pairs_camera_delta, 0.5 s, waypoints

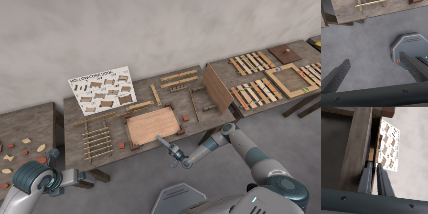R -18 220 1105, -76 -56 32, 2 -52 -86, 13. L -359 330 655, -2 52 85, 96 -24 16, 128. Base. Camera 1904, 2 -52 -85

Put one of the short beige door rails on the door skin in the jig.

R: position x=+34 y=+11 z=-35 | L: rotation rx=+0.0 ry=-0.1 rz=+0.0 | base forward=+0 left=+0 turn_left=+0.0
